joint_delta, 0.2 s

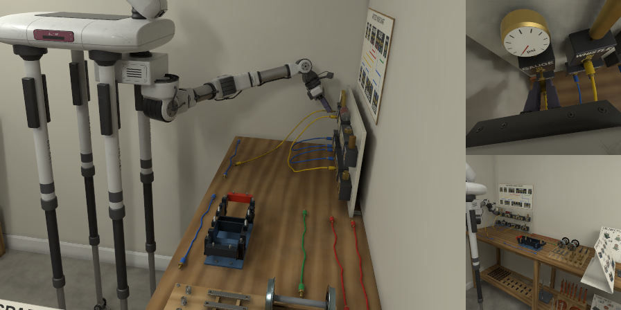R joints -67 91 72 48 90 70 21, 863 469 199, 58 0 -81, -1 -100 -1, 12. Torso joints 684. Base. Camera 740 -1475 717, -14 92 -37, 98 17 4

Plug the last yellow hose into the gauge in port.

R529506500454499498517488 B500500500
